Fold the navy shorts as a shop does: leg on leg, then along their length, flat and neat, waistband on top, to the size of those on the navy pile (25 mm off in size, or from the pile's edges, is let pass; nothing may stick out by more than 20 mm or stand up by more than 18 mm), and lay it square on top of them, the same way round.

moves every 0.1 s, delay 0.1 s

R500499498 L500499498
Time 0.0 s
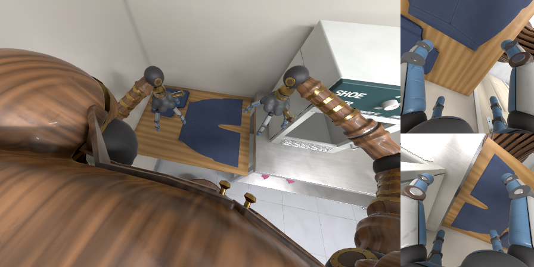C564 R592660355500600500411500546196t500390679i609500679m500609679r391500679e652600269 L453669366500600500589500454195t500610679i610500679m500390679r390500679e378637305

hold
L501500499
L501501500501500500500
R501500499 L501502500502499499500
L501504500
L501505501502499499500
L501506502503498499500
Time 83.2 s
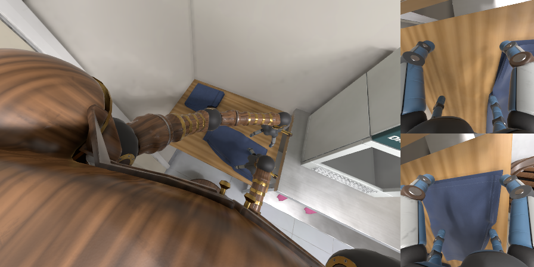C563 R589724302516597520402518490194t500393679i606500679m500606679r393500679e538668192 L623722364514597522522519404194t500607679i607500679m500393679r393500679e512633335

B501496514
B502492530
L499499500 B503488546
B504484557
B504482564
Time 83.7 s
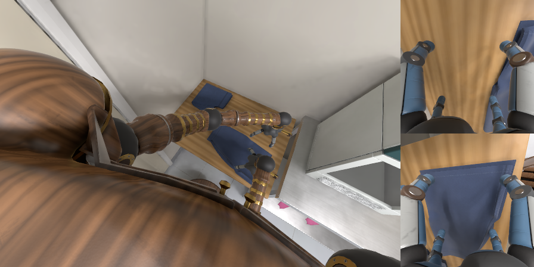C563 R589723302516597521402518490194t500393679i606500679m500606679r393500679e537668191 L624722364514597522522519404194t500607679i607500679m500393679r393500679e514633335

B504482566
B504483564
B504485557
B503488545
B502492531
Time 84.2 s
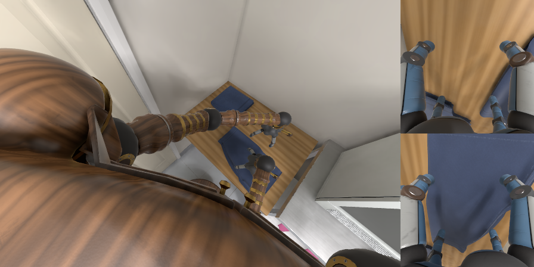C563 R588724302516597520402518490194t500393679i606500679m500606679r393500679e537668192 L623722364514597522522518404194t500607679i607500679m500393679r393500679e513633335

B501496515
hold
hold
hold
hold
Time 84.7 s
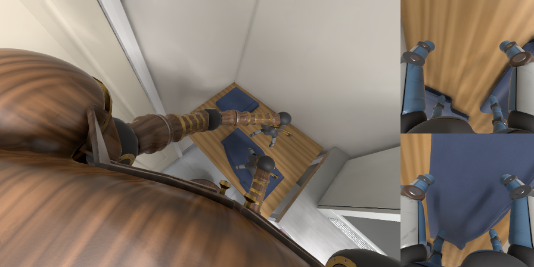C563 R589723302516597520402518490194t500393679i606500679m500606679r393500679e538668192 L623722364514597522522519404194t500607679i607500679m500393679r393500679e512633335

R501499499t500501500i499500500m500499500 L490498505t500499500i499500500m500501500r501500500
R503498498500501500500t500504501i495500502m500494502r505500502 L481496511500501500500t500496501i494500502m500506502r506500502
R504498497t500513503i480500505m500480505r520500505 L475496514500501499500t500486503i479500505m500521505r521500505
R504498498t500503499i497500499m500497499r503500499 L473496514500501499500t500497499i497500499m500503499r503500499
R505498498500501500500 L472495514501502500500t500497501i495500501m500505501r505500501
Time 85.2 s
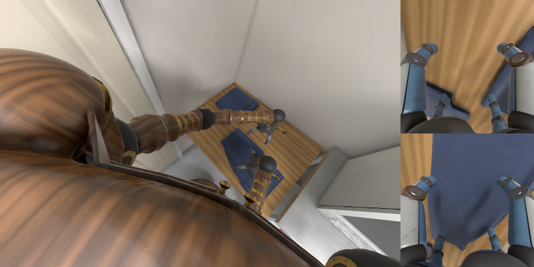C563 R590723301516597520402518491174t500401681i595500682m500595682r404500682e538668192 L615721369515596522521519404173t500598681i595500682m500405682r405500682e504636338

R506497499t500500499i501500499m500500499r499500499 L471495515t500506498i508500497m500491497r491500497e473507510
R506498500500501500500t500499500i502500499m500502499r498500499 L470496515500501500500t500502499i503500499m500497499r497500499e472506510
R507498501t500505501i494500501m500494501r506500501 L469496515500501500500t500493501i489500501m500511501r511500501
R507498502499501500500t500513502i482500502m500482502r518500502 L468495515501502500500t500496500i502500499m500498499r498500499
R508498503499502500500t500504499i499500499m500498499r501500499 L468495514501502500500t500496499i500500498m500500498r500500498
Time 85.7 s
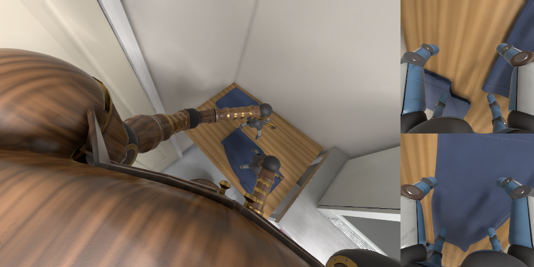C563 R595722302516597519402518493167t500405680i592500681m500592681r407500681e540669194 L598718378517596523517520403170t500596681i594500681m500406681r406500681e483643342

R509497504500502500500t500499499i503500499m500502499r497500499 L469496512500501500500t500499499i501500499m500499499r499500499e472508502
R509497505t500504500i496500500m500495500r504500500 L469496510500501500500t500490501i484500502m500516502r516500502e472506502
R509498506500501500500t500499500i502500499m500502499r498500499 L471497507501502500500t500498499i498500499m500502499r501500499
R510498507500502500500t500503500i498500500m500497500r502500500 L473497504501502500500t500497500i497500500m500503500r503500500
R510498508500502500500t500513500i485500500m500484500r515500500 L475497499500502500500t500488500i485500500m500515500r515500500
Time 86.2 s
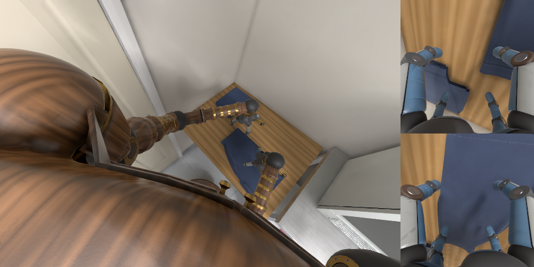C563 R601721305517597519402518496163t500407680i591500680m500590680r408500680e544670200 L582716383519595523514521403163t500592679i591500680m500409680r409500680e467649340

R510498509t500505499i499500499m500498499r501500499 L477497496500502500500t500499500i498500499m500502499r502500499
R512498510500502500500i501500499r500500499 L480500491501502500500t500500499i501500499m500499499r499500499
R513498513t500502499i496500499m500495499r504500499 L482500488501503500500t500497499i496500499m500504499r504500499e481508490
R514497519500502500500t500515500i477500499m500476499r523500499 L481500483501503500500t500500499i500500499m500500499r500500499e480509488
R515498524499503500500t500502500i499500499m500498500r501500499 L480500481501503499500t500496499i497500499m500503499r503500499e479511484
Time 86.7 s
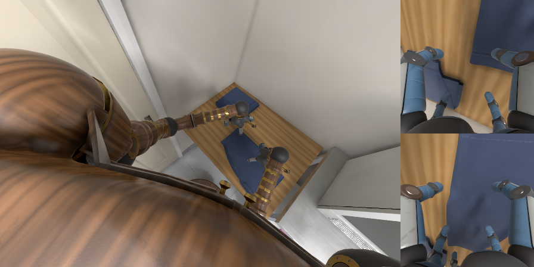C563 R607721312517597518402517499144t500416679i582500679m500580679r417500680e548672206 L572716379521595524509522403147t500584679i582500679m500418679r417500679e457654335

R517498529499503501500t500502500i499500500m500501500r502500500 L479501479501503499500t500493500i492500500m500508500r507500500e478512480
R517497533500502501500i505500500m500508500r495500500 L478500479501503500500t500486500i482500500m500517500r517500500e479511479
R516497535500502500500 L479501478501503500500t500498500i498500500m500502500r502500500e480510480
R513498536500503500500i498500500m500498500r502500500 L480501477501503500500t500498500i494500499m500507499r507500499e479508481
R510498536500503500500i500500499m500499500r500500499 L481501479501504500500t500491499i486500498m500515498r515500498e480506484
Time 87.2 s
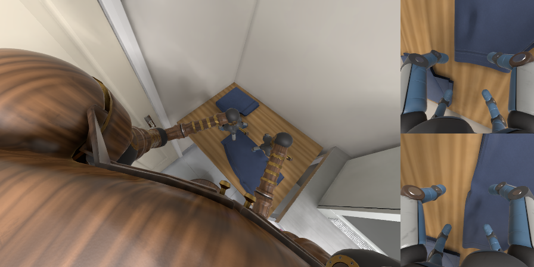C563 R617720331517597515401516505136t500422679i577500679m500577679r423500679e564673227 L559716366525593525503525403130t500577679i573500679m500427679r426500679e441661321

R506498534501502500500t500507499i490500499m500490499r510500499 L483501481500504500500t500499500i499500500m500501500r501500500e481503489
R501498529501502500500t500502500i498500500m500499500r501500500 L485501484500503500500t500499501i503500501m500497501r497500501e483500494
R496498525500502500500t500505500i495500500m500495500r505500500 L489501486501503500500t500499501i506500501m500494501r494500501
R491499521t500505500m500498500r503500500 L493502489501503500500r499500500
R487499518501501500500t500505500i495500500m500495500r505500500 L496502492500502500500t500498500i498500500m500502500r502500500
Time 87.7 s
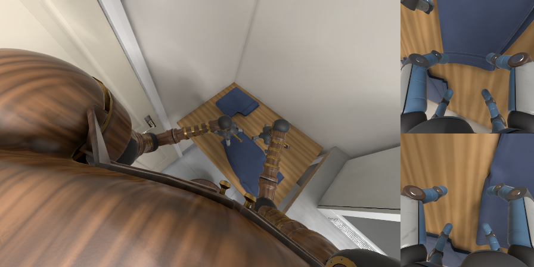C563 R617720347517598514402516508125t500427679i572500679m500571679r428500679e572670238 L553717358528593525497527404121t500571679i570500679m500430679r430500679e433662317

R484499518t500504500m500497500 L498501494t500498500i496500500m500504500r503500500
R482500518t500507499i489500499m500489499r511500499 L499501495t500492499i488500499m500512499r512500499
R482500519t500502500i498500500m500498500r502500500 L500501495t500499500i499500500m500501500r501500500
R481500520t500505500i493500500m500493500r507500500 L500501495t500491498i488500498m500512498r512500498
R481500520t500501500i501500500m500501500r499500500 L500501496t500499500i502500500m500498500r498500500
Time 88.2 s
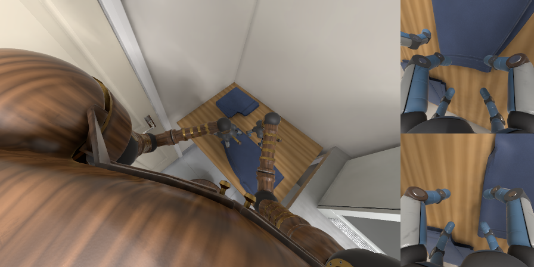C563 R608720358517597514402516509110t500434678i564500678m500564679r436500679e574668246 L552718356528593524496527404109t500566679i563500679m500437679r436500679e431662316

R480500521t500502500i499500500m500499500r501500500 L501501496t500498500i501500500m500499500r499500500
R480501520t500501500m500501500 L501501496i504500501
R480500520t500502500i499500500m500499500r501500500 L501502496i500500501m500500501r500500501
R480500519t500504500i494500500m500494500r506500500 L501502496t500497500i494500500m500506500r506500500
R481500518t500502500i498500500m500498500r502500500 L501501496t500498500i498500500m500502500r502500500
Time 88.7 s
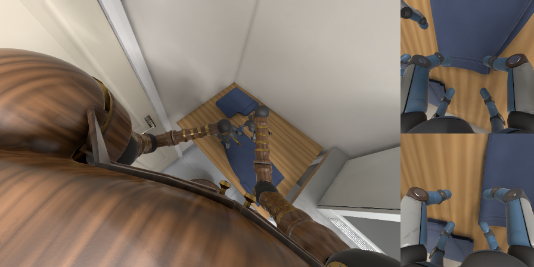C564 R597721369517597514402516509105t500437679i562500679m500562679r437500679e575665255 L553719354528593524496526404105t500563679i562500679m500438679r437500679e431662315

R482500518t500504499i495500499m500495499r505500499 L501501496t500496500i495500499m500505499r505500499
R483501516t500500501i500499500m500499500r500499500 L501501497t500499500i501500500m500499500r500500501
R484500515t500500501i501500500m500501500r500500501 L501501497t500499500i501500500r500500501
R486500512r499500501 L501501497r499500500
R491499507
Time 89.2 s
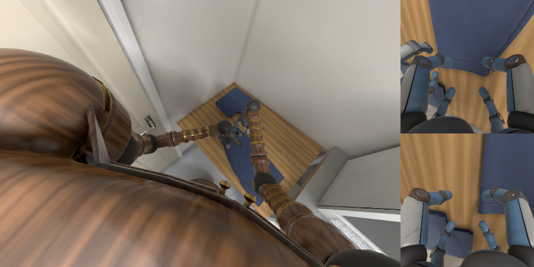C564 R588721379517597514402516509100t500440679i559500678m500559679r440500679e575662264 L554720353528593524496526404099t500560679i559500679m500441679r440500679e432662315

hold
hold
hold
hold
hold
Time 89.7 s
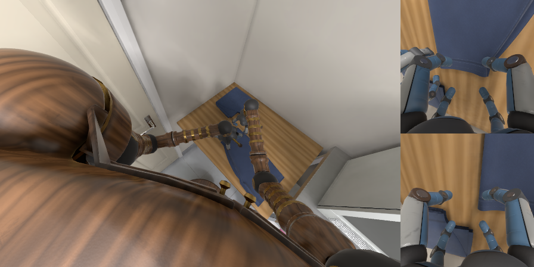C564 R586722380517597515402516509100t500440679i560500678m500560679r440500679e575661266 L554720352528593524496526404100t500560679i560500679m500440679r440500679e432662314

L501499499
R501499498
hold
hold
R500500499
hold
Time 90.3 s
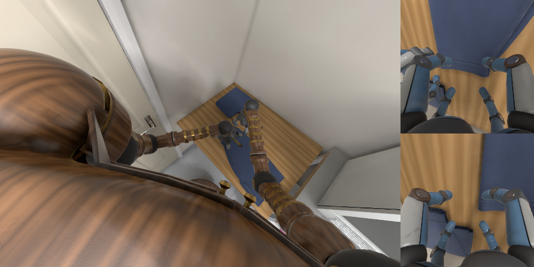C564 R586722380517597515402516509100t500440679i560500678m500560679r440500679e575661265 L554720352528593524496526404100t500560679i560500679m500440679r440500679e432662314

Re505498503
Re512497503
Re515496503
Re516495503
Re517495504
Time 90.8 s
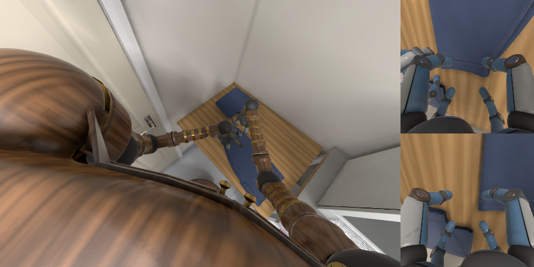C564 R586722380517597515402516509100t500440679i560500678m500560679r440500679e578660266 L554720352528593524496526404100t500560679i560500679m500440679r440500679e432663314

R500499499e518494504
Re519493504
Re519493505
Re519493505
Re520491505
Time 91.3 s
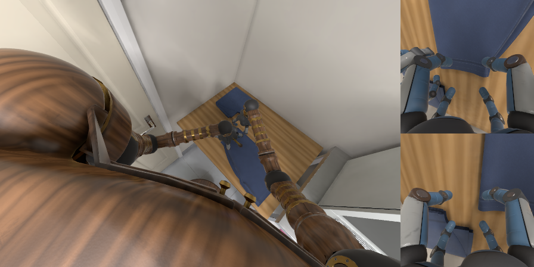C564 R586721380518597515402516509100t500440679i560500678m500560679r440500679e588657266 L554720352528593524496526404100t500560679i560500679m500440679r440500679e432662314

Re520489506
Re520489507
Re521488507
Re521487508
Re521485509
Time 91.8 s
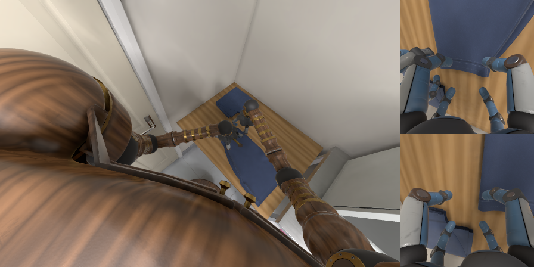C564 R586722380518597515402517509100t500440679i560500678m500560679r440500679e599653268 L554720352528593524496526404100t500560679i560500679m500440679r440500679e432662314

Re521484509
Re521483510
Re520482511
Re519481511
hold
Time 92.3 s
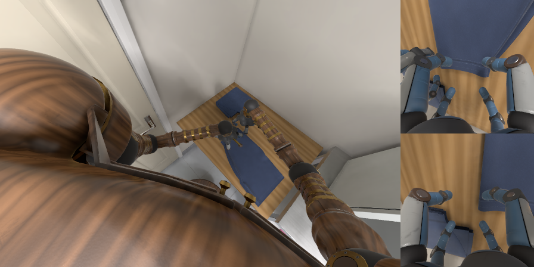C564 R586722380518597515402517509100t500440679i560500678m500560679r440500679e610645272 L554720352528593524496526404100t500560679i560500679m500440679r440500679e432663314

hold
hold
hold
R500504499 L500505499
R500509499 L501510500499500500500
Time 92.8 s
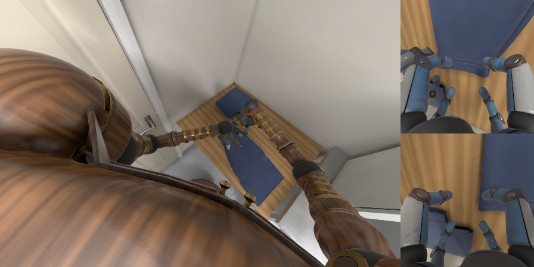C564 R586722380517597515402516509100t500440679i560500678m500560679r440500679e613642273 L554721352528593524496526404100t500560679i560500679m500440679r440500679e432663314

R500511499499500499500 L502511500
R501510499 L502510500499500500500
R501509499e499498504 L501510500
R500510498 L501510500
R500510498500500500500 L501511500499500500500
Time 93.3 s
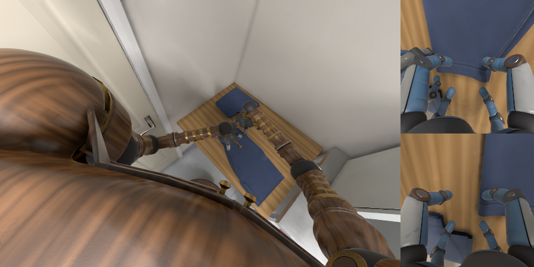C564 R587729380518597514402517509100t500440679i560500678m500560679r440500679e611642274 L555727353528593523496525403100t500560679i560500679m500440679r440500679e433663313

R499509499 L501510500
R500507499500500499500 L501507500
R500504499 L500504499
R500502499500500500500 L499502499500500499500
R500502499 L499502499
